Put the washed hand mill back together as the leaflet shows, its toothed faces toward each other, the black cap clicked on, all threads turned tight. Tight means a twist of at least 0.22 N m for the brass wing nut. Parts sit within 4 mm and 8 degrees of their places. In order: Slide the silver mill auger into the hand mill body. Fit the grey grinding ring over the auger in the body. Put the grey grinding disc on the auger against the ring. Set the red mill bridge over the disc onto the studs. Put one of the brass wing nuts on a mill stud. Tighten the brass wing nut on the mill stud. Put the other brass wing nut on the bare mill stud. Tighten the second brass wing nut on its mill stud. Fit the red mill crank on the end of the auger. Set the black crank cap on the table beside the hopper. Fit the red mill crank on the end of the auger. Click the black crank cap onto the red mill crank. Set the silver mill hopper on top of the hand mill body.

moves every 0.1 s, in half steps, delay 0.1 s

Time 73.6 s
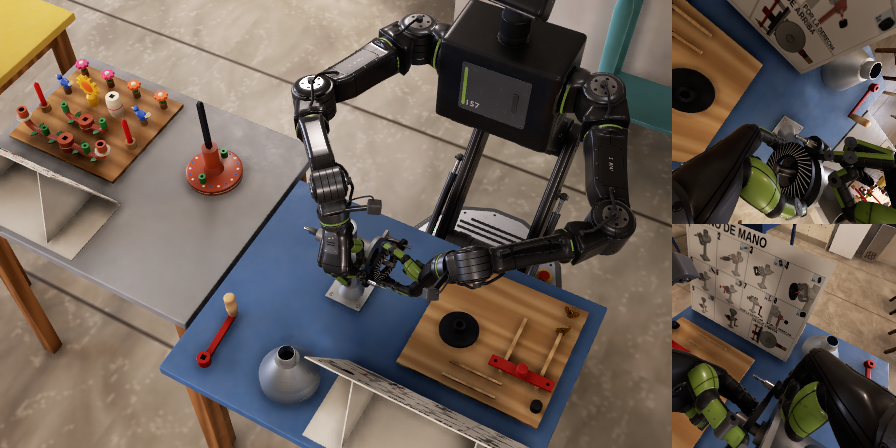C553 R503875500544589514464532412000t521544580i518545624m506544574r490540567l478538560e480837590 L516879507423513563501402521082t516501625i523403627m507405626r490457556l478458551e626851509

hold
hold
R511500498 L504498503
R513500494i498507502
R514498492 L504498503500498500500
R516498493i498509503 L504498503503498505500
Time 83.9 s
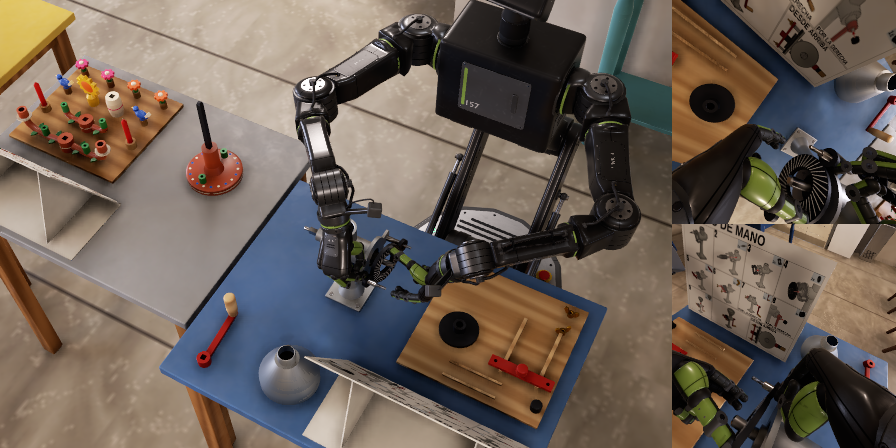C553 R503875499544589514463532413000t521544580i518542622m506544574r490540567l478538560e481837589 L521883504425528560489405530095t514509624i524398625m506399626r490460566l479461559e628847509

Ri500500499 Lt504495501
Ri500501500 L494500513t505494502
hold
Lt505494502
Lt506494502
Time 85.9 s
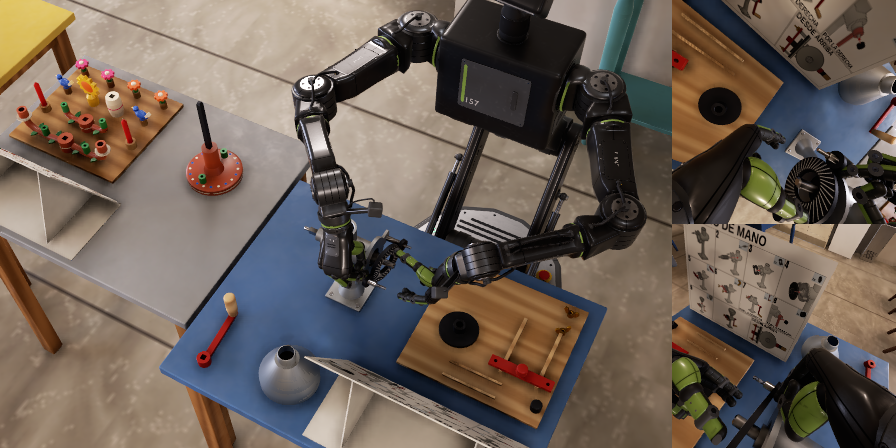C553 R503875499544589514463532413000t521544580i519540621m506544574r490540567l478538560e481837589 L524883503426529560488406531094t515508624i524398625m506399626r490460566l479461559e631846509

hold
hold
Ri499502500 L509498506t500489500i500512500m500511500
Ri499502501 L517496509
Ri499503501 L524494512t500490499i500510499m500511499
L526494515t500492500
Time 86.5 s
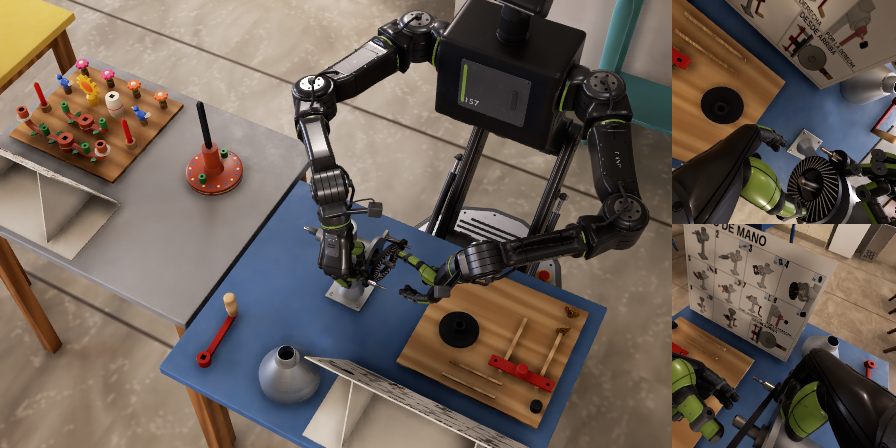C553 R503875499544589514463532413000t521544580i519540621m506544574r490540567l478538560e481837589 L526883504426529560488406531076t515499625i524409626m506407626r490460566l479461559e633846509

L522498516t500495500i500505500m500505500
L517504517i500503500m500502500
L515506519t500491500i500506501m500505500r500500498l500500499
L513506519t500498500i500502500m500502500r500500499l500499500
Ri499502501 L511504516t500491500i500505500m500505500r500500498l500499499
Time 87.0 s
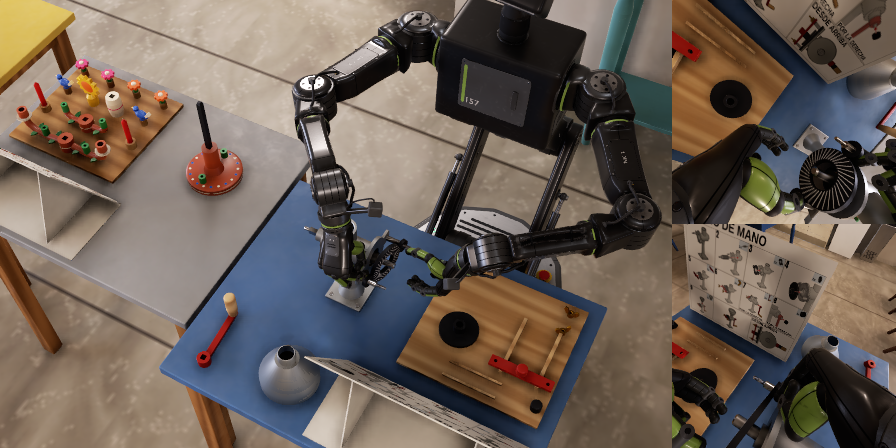C553 R503875499544589514463532413000t521544580i519540621m506544574r490540567l478538560e481837589 L530883508426529560488406531060t515490625i524416625m506415625r490460566l479461559e638847509

L509504516t500503500i500499500m500499500r500500501l500500501
L508502512i500498500m500499500
L503500507
L495500505
Ri499501501 L488500508
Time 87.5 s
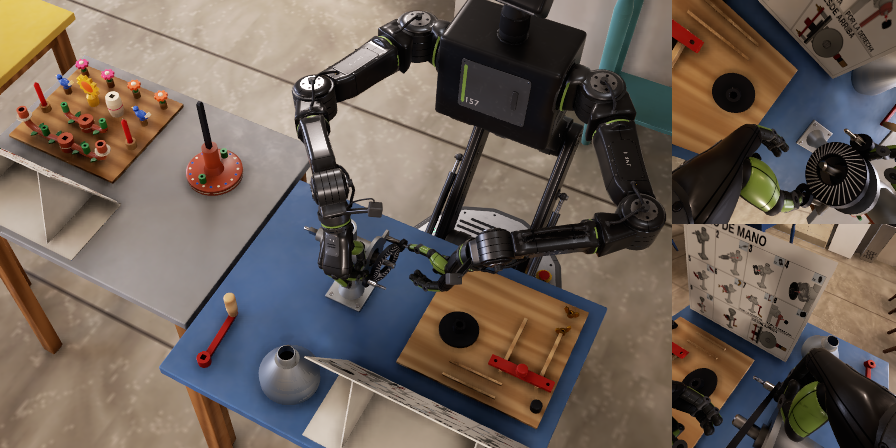C553 R503875499544589514463532413000t521544580i519540621m506544574r490540567l478538560e481837589 L531884512426529560488406531058t515489625i524416625m506416625r490460566l478461560e640847509

L488498510
L488498510
L488498510
L483498513e482490499
L483498517t503501500e480490498
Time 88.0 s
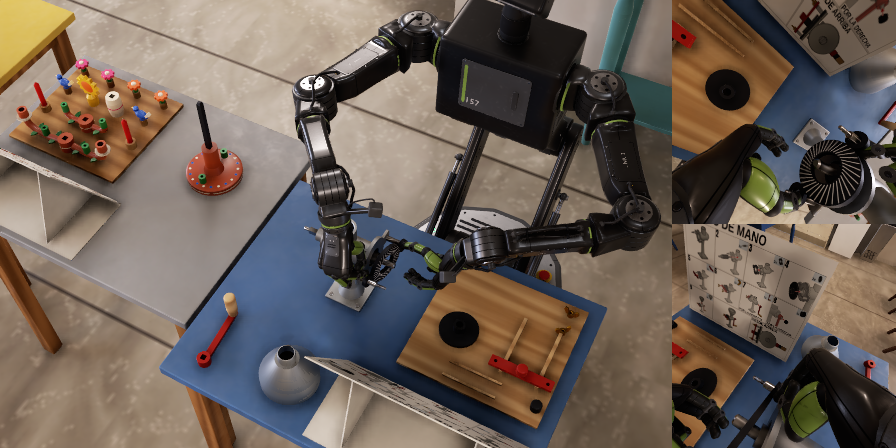C553 R503875499544589514463532413000t521544580i519539621m506544574r490540567l478538560e481837589 L528884513425528560489405531059t512490624i524416625m506416625r490460566l478461560e637847509

L482500519t504502500e476498500
Ri499503501 L482500519t506502500
Ri499503501 Lt507503501
Ri499505501 L486502520
Ri498507502 Lt509503501
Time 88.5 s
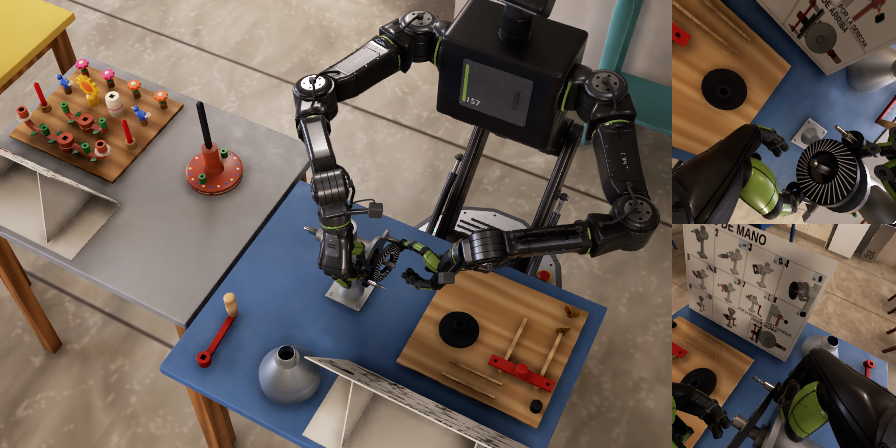C553 R503876499544589514463532413000t521544580i519539621m506544574r490540567l478538560e481837589 L528884513425527560490405530059t511490623i524416625m506416625r490460566l478461560e637847509

Ri498507503 L486500520t510503501
Ri498506503 L493500515
R519498495 L505500505t508502501
Ri499503501 L520502489t502499501
R517502495 L526504482t499497501
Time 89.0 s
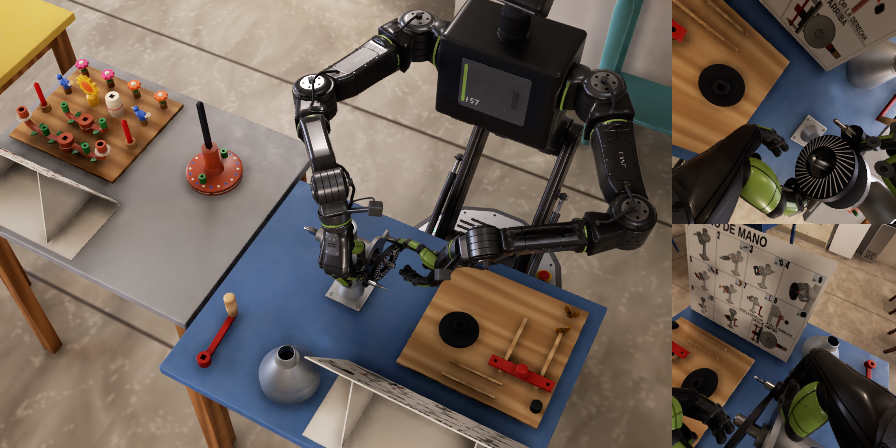C553 R504875499544589514463532413000t521544580i518541621m506544574r490540567l478538560e481837589 L527884514426528561489405531064t522494624i524416625m506416625r490460566l478461560e637847509

Ri499503501 L515510484498500500500
Ri499503502 L502514486t495497500
Ri499503502 L495510495t495499499
L492504501t496499499
Ri499503501 L489498506
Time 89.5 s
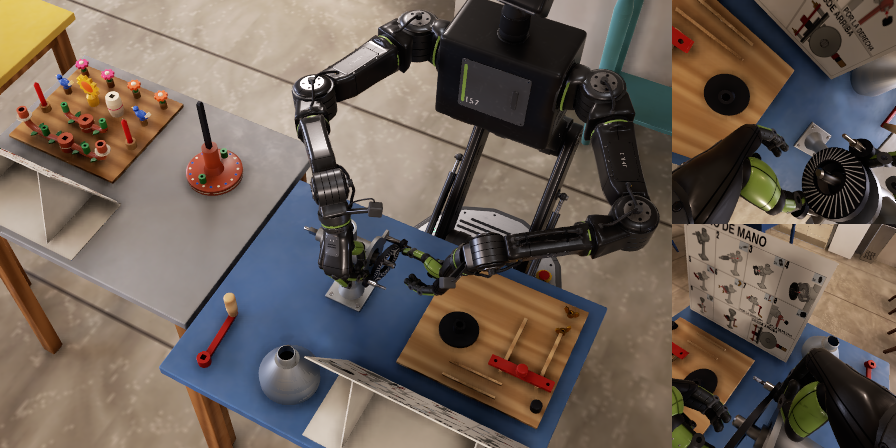C553 R503875499544589514463532413000t521544580i519539621m506544574r490540567l478538560e481837589 L529887511426529560488406532060t517491625i524416625m506416625r490460566l478461560e637848509

L490498508
L487498514
L485498518
L482500521
L482500523
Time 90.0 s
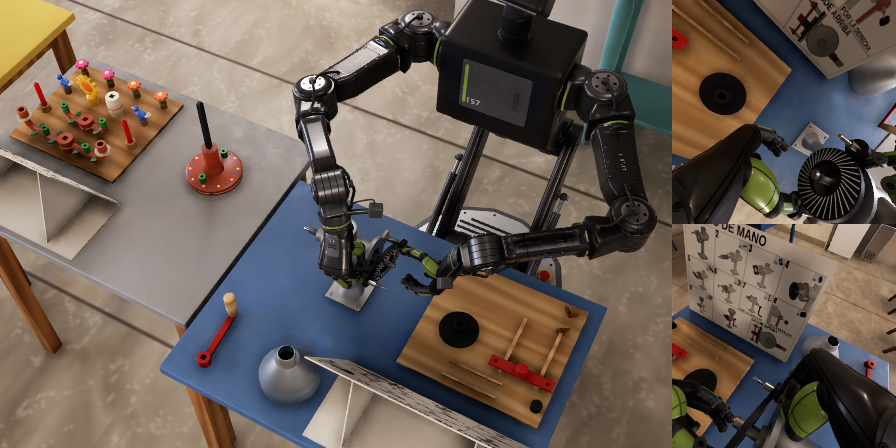C553 R503876499544589514463532413000t521544580i519539620m506544574r490540567l478538560e481837589 L527887511425528560489406531059t513489624i524416625m506416625r490460566l478461560e636849509

R521498496 L485500528t503502501
R523498496 Lt504503502
L485500528
R525498494i499503502
Lt502505501
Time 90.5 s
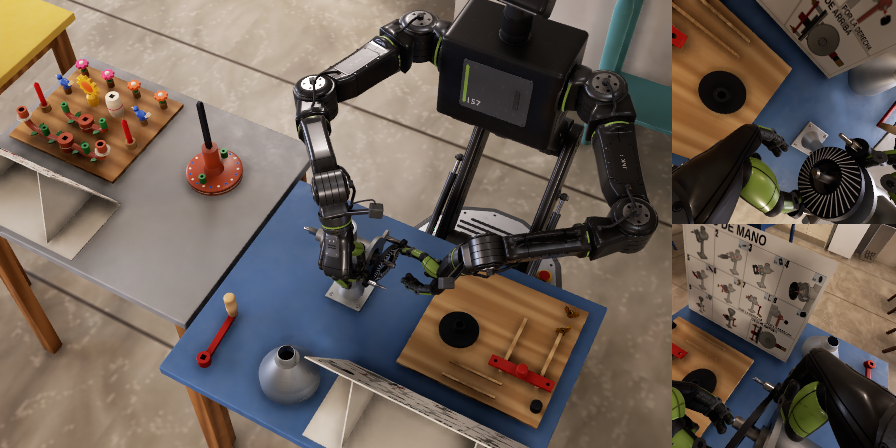C553 R503876499543589514463532413000t521544580i519538620m506544574r490540567l478538560e481837589 L527887511424527560490405530057t515488624i524416625m506416625r490460566l478461560e636849509

hold
Ri499504502 Lt502506500
Ri499505502
Lt502507500
Ri499506503
Lt502507501
L483500527t502508501
Ri498506503 L485502530
Ri498507503 L484502532
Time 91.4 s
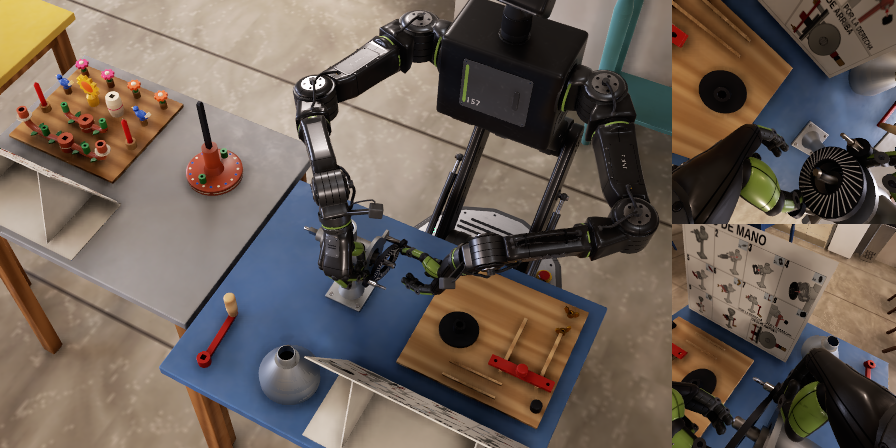C553 R503876499544589514463532413000t521544580i519538620m506544574r490540567l478538560e481837589 L528887512424527560490405530058t516489625i524416625m506416625r490460566l478461560e637849509

R523498494 L484502532t500508500
Lt498508500
R525498494i498509503
Ri498509504 Lt496508500
Ri498510504 Lt495508500
Lt494508499
hold
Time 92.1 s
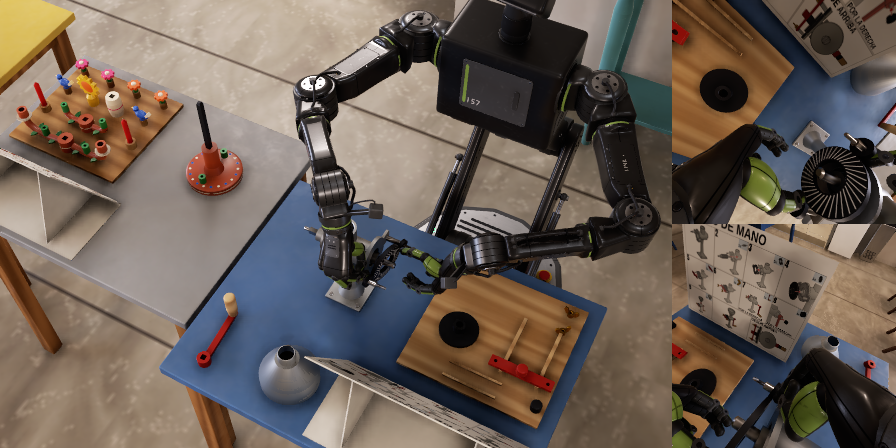C553 R503876499544589514463532413000t521544580i519538619m506544574r490540567l478538560e481837589 L528888512424527559490405530060t518490625i524416625m506416625r490460566l478461560e638850509

Lt493508499
hold
Ri498509504 Lt492507500
hold
Ri498508504 Lt491507500
L481504525
L480510523t491508500
L478512520t491507500
L478512520t492504500
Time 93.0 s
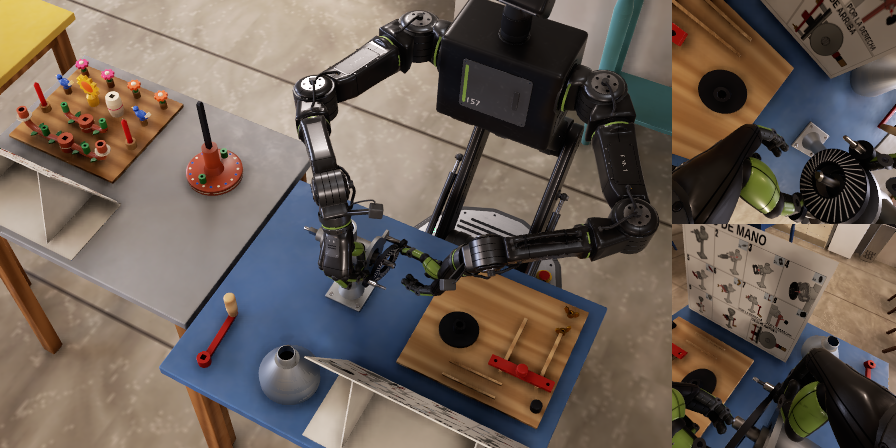C553 R503876499543589514463532413000t521544580i519538620m506544574r490540567l478538560e481837589 L527888511424527559490405530063t515494624i524416625m506416625r490460566l478461560e637850509

L480508523t494501500
Lt495498500
Lt497495500
Lt498494500
Lt498492501
L483502527t499491501
L482500523t500490501
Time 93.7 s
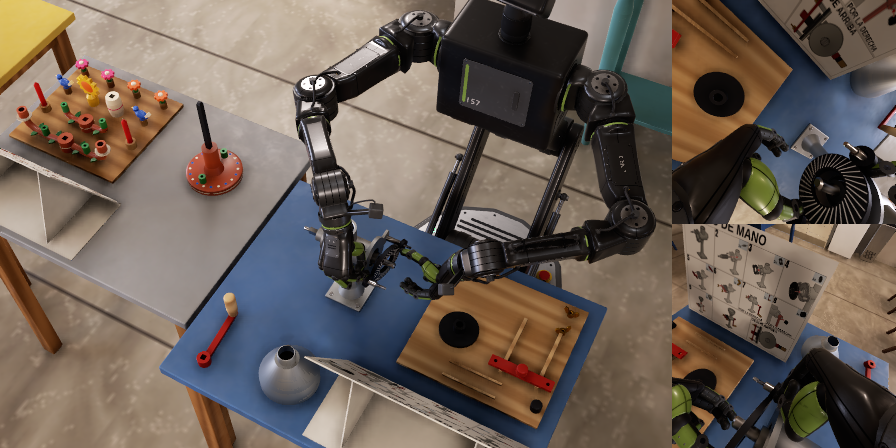C553 R503876499544589514463532413000t521544580i519538620m506544574r490540567l478538560e481837589 L527890510424526560491405529067t512498624i524416625m506416625r490460566l478461560e636851509

L478498519t500489501
L477494514t501488500
L477494514t504488500
L479496515t507489501
Lt509491501
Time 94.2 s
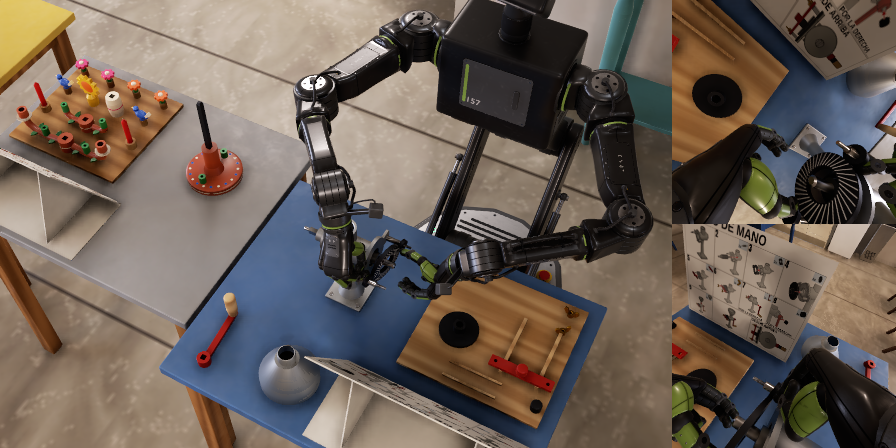C553 R503876499544589514463532413000t521544580i519539620m506544574r490540567l478538560e481837589 L526888509425526561491405530060t507491623i524416625m506416625r490460566l478461560e634851509

Lt510496501
Lt511500501
Lt511503501
L489494516t511505502
L493488519t512507502
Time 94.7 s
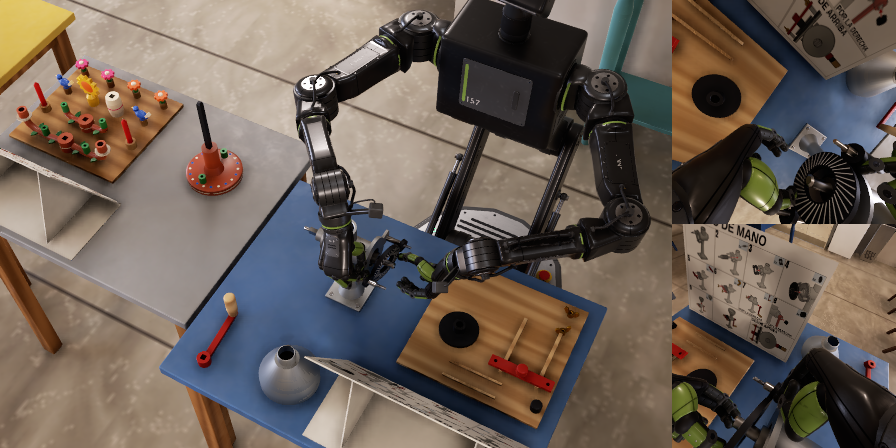C553 R503876499544589514463532413000t521544580i519539620m506544574r490540567l478538560e481837589 L525888510425528560489405531051t511482623i524416625m506416625r490460566l478461560e633850509

L494486523t511510502
L494486523t511514501e492486499
L492488521t509518501e490484498
Lt507521501
Lt505525501
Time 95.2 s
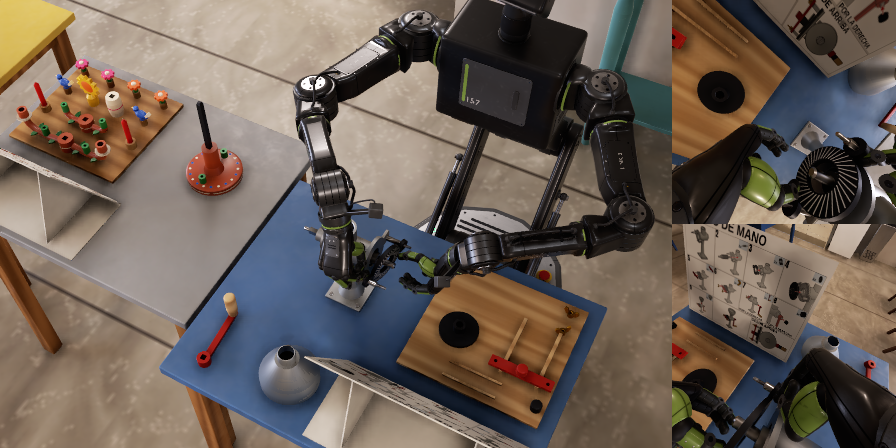C553 R503876498544589514463532413000t521544580i519538620m506544574r490540567l478538560e481837589 L526887512425529560488406531045t519476624i524416625m506416625r490460566l478461560e635848509

Ri498509504 Lt504528500
Lt503530500
Lt502532499
Lt502533498
Lt501535497
L488492512t501534497
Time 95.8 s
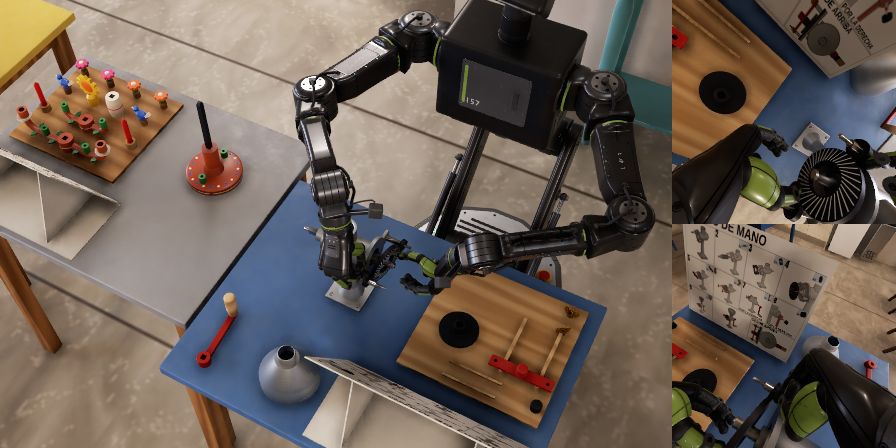C553 R503876498544589514463532413000t521544580i519538620m506544574r490540567l478538560e481837589 L526888511425530560487406531050t519481624i524416625m506416625r490460566l478461560e635848509

L491498506t501533496
L495500503
L500498500t502524496
L506494499t501517497
R524498492i498509504 L509488495t500508498
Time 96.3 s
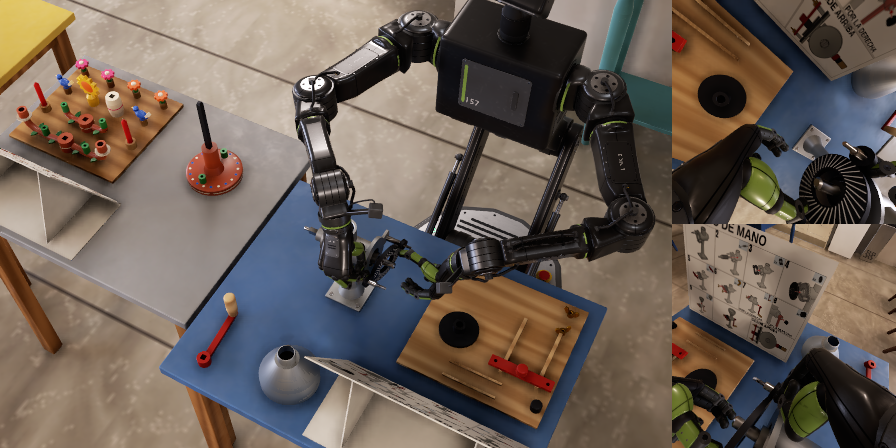C553 R503876499544589514463532413000t521544580i519538620m506544574r490540567l478538560e481837589 L527890510425529560488406531071t519502623i524416625m506416625r490460566l478461560e636849509

L506476491t499500499
L500462486t497496499
L495458485t495489502
L490460486t496486503
L492472490t498486502
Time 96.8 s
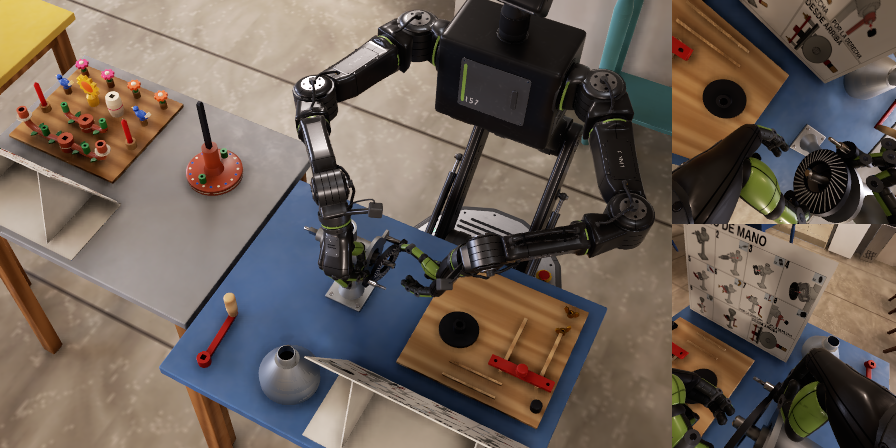C553 R503876499544589514463532413000t521544580i519539620m506544574r490540567l478538560e482837588 L526882507426529560488406532072t516502622i524416625m506416625r490460566l478461560e633845509

Ri498509504 L496488497t500491501
hold
hold
Ri498510504 L504498499
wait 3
L500498502
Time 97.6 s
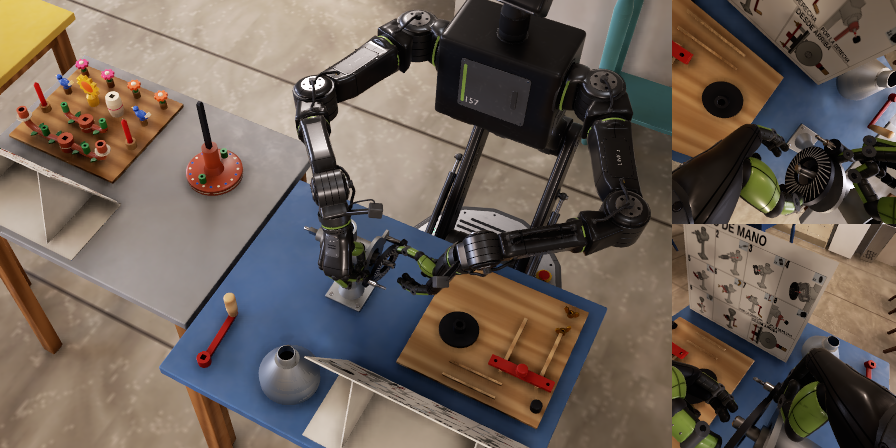C553 R503876499544589514463532413000t521544580i519539620m506544574r490540567l478538560e482837588 L525879506426530560488406532060t515491624i524416625m506416625r490460566l478461560e632845509

L497498504
L495498505
L493500507
L492500509
L490500510t501500501
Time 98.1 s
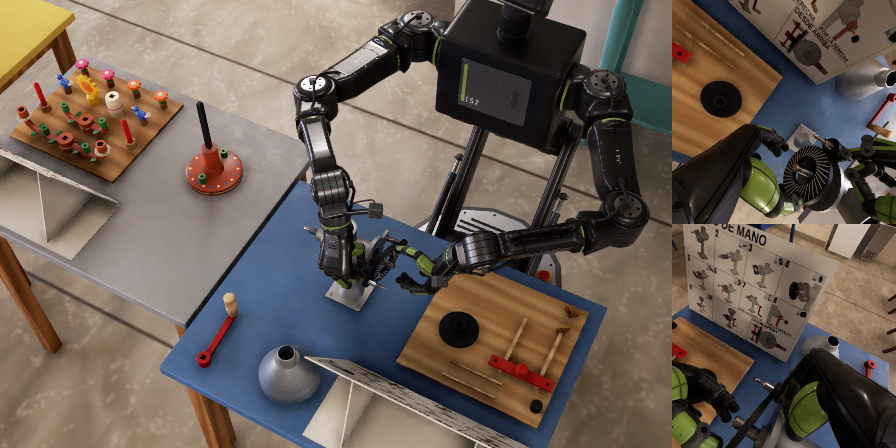C553 R503876499544589514463532413000t521544580i519538620m506544574r490540567l478538560e482837588 L524879506425529560488406531060t514491624i524416625m506416625r490460566l478461560e632845509

R526498492 L490500510
L490500510t502500501
Ri498507503 L492500509
Ri499506502 L495498505
Ri499505502 L495498505t501498500i500502500m500501500
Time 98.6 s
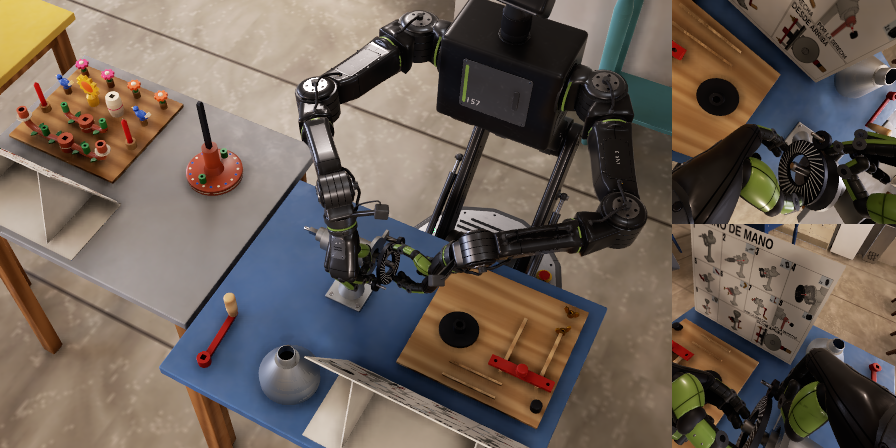C553 R507875497544589514464532412000t521544580i518542622m506544574r490540567l478538560e482837587 L523879507425529560489406531061t514491625i524416625m506416625r490460566l478461560e630845509

Lt501493500i500504500m500504500r500500497l501500497
R500500502i499505502
Ri499504502 Lm500502500r500500497
Ri499503502 Lt501495500i500501500m500499500r500500497l501500498
Ri499503501 Lt501497500l500500498
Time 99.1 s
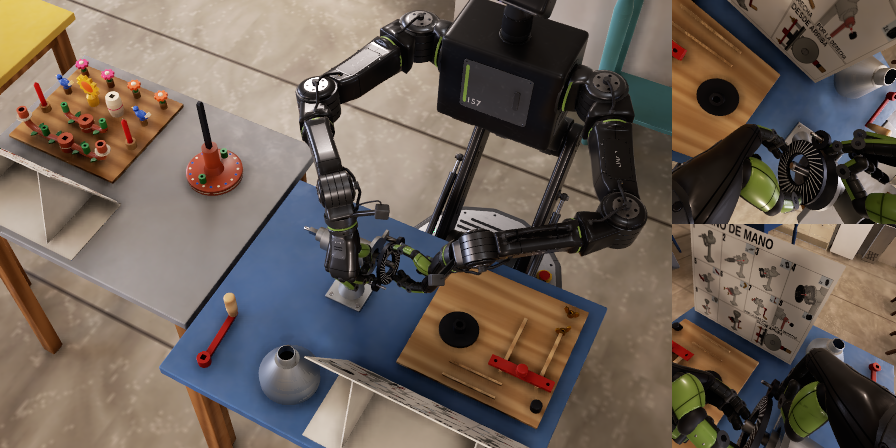C553 R507875497544589514464532412000t521544580i518543622m506544574r490540567l478538560e482837588 L522879507425529560489406531056t514489625i523418625m506419625r490460563l479461557e630845509

Ri500501500 Lt501499500i500499500m500498500r500499498l500499498
R497496504 L501500504m500498500r500499500l500499500
R495492505 L506500501500500500500t502500500r500500501l500500501
R491482505 L511500496503496505500r500500502l500500502
R491474505i499502502 L514500492506492511500t501502500i500499500m500499500r500501505l500501504
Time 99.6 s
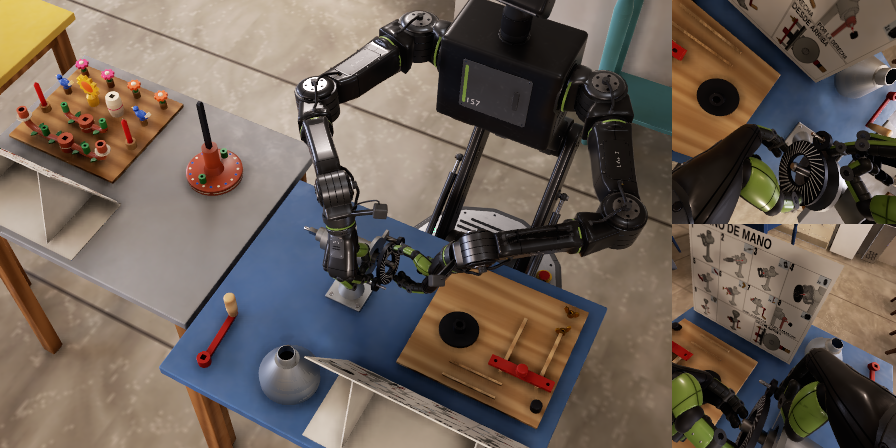C553 R506875498544589514464532412000t521544580i518543622m506544574r490540567l478538560e482837588 L523879507425528560489406531057t515489625i523417625m506417625r490459562l479460556e630845509

R493466503i499504502 L514500492507488518500l501501503
R494462501 L509500494508484522500r500500502l500500502
R494466501 L507502495510482524500r500500501l500500501e540528505
R494474501i500501501 L503502494510484524500
R496484501 L498500500507488518500
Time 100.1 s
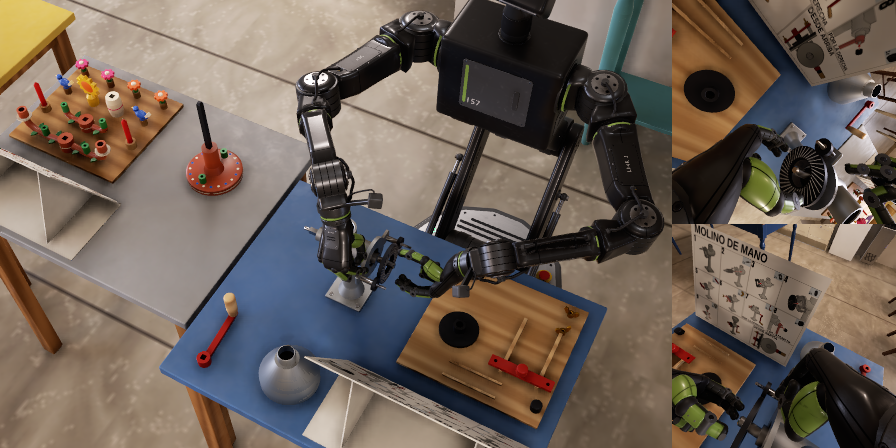C553 R503867498544589514464532412000t521544580i517547624m506544574r490540567l478538560e483833588 L525880505414509551503403523060t515491625i523416625m506416625r490460566l478461559e640851509

L491500506505494509500
L486498510
L486498510
L488498508
L490498508
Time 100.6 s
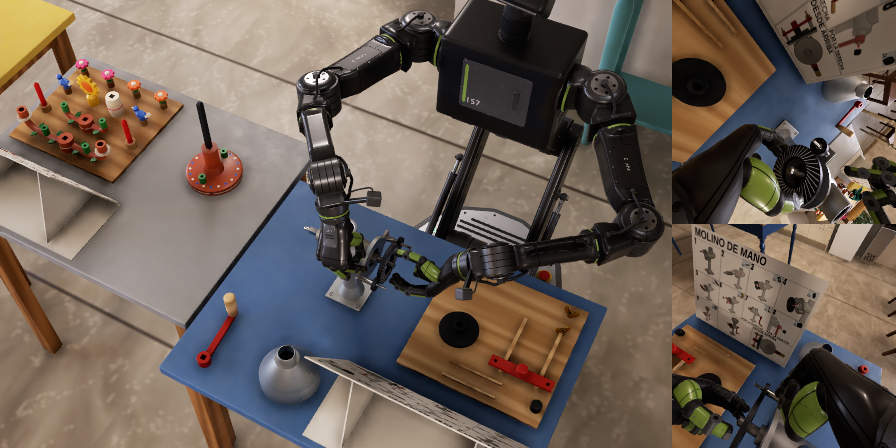C553 R503866497544589514464532412000t521544580i517548625m506544574r490540567l478538560e483832587 L522880506412503548508402520060t515491625i523416625m506416625r490460566l478461560e640854510

L490498508
L493498507
L495498505
hold
hold
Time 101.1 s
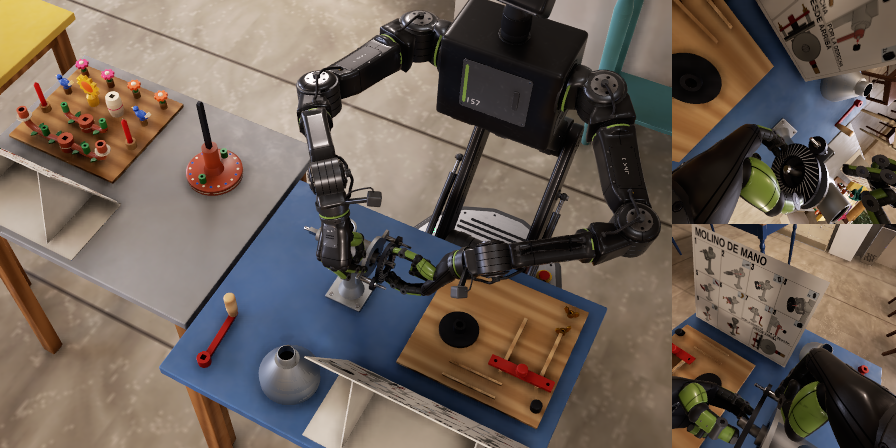C553 R503866497544589514464532412000t521544580i517548625m506544574r490540567l478538560e483832587 L520880507412503548508402520060t515491625i523416625m506416625r490460566l478461560e639854510

Lt500499499
hold
hold
R499498504 L499498504t499500500
L497498504
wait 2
R498480522494498511500 L497496506
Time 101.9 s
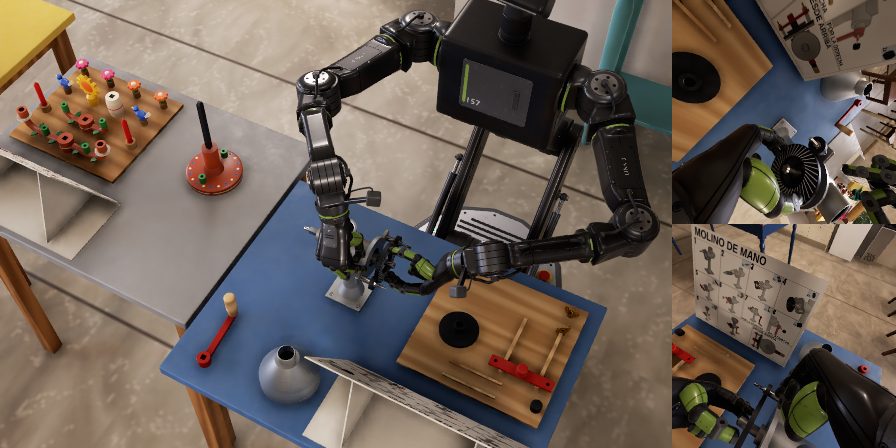C553 R503866498544589514464532412000t521544580i517548625m506544574r490540567l478538560e483832587 L520880507412503548508402520060t515491624i523416625m506416625r490460566l478461560e638854510

R494462544488496522500 L493496507
R488448569481494537500 L490496510t500500501
R485444585477492547500 L488496510
R485454583480492543500 L486496510
R488474569486494532500 L486498510t501500500
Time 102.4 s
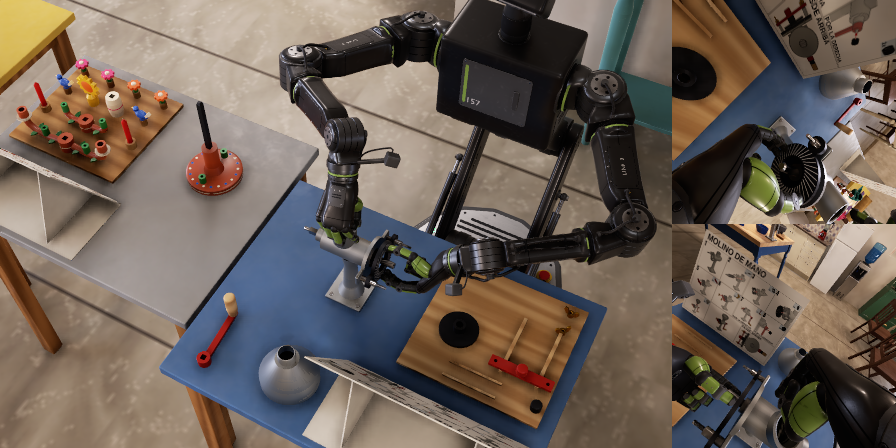C553 R499855512516599501462507408000t521544580i517548625m506544574r490540567l478538560e473826601 L517879508412503548508402520060t514491625i523416625m506416625r490460566l478461560e637854510

R492490543493496519500 L486500508
L489500506
R502498502 L491498505
L493498505
L493496507
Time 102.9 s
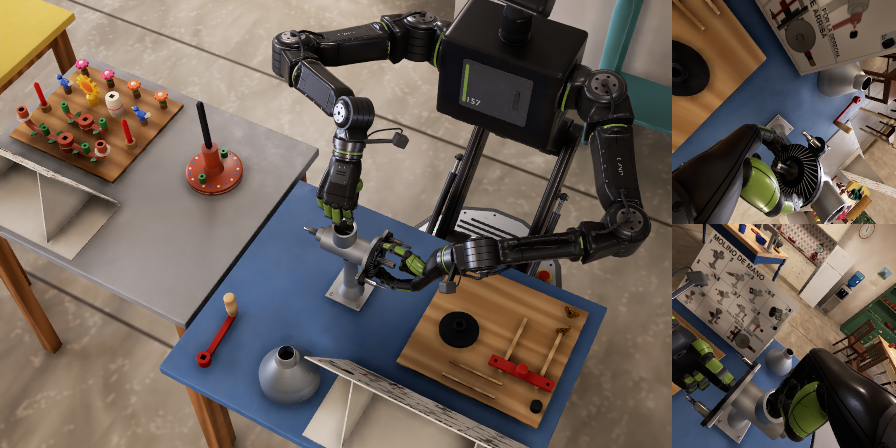C553 R497853519504600496464498407000t521544580i517548625m506544574r490540567l478538560e469824610 L515880509412502548508402520061t514492624i523416625m506416625r490460566l478461560e634854510

hold
Lt502498500
hold
L495498507t503499500
hold
Lt503498500
R497498504
Lm500499500
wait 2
L500498502t501493500i500505500m500505500
L508498499t501494500
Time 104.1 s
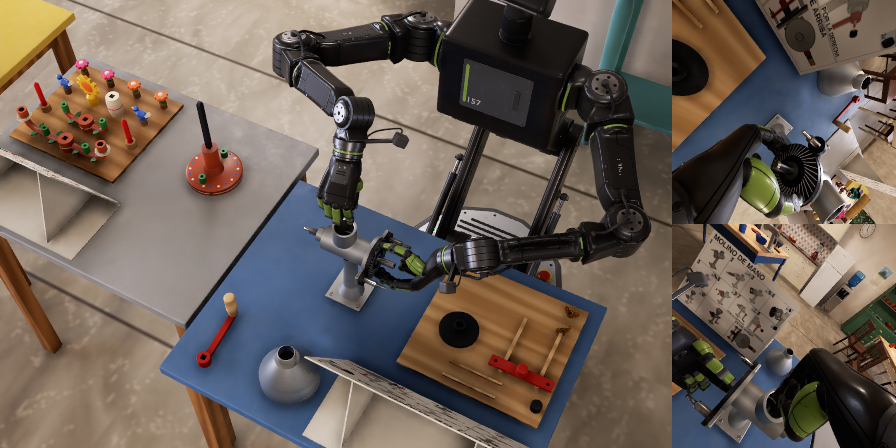C553 R497853519504600496464498407000t521544580i517548625m506544574r490540567l478538560e469824610 L515879509412502548509402520061t515491624i523416625m506415625r490460566l478461560e634855510

L524498488t500494500i500505500m500505500
L543496477t500496500m500502500r500500499e536496500
R504498503 L556496471495500495500t500485498i500507499m500507499r500500498l501500498e543486499
L560496470488500486500t500497500i500502500m500502500r500500499l501500500
L556500471476502473500t500490499i500506500m500506499r500499498l500500498
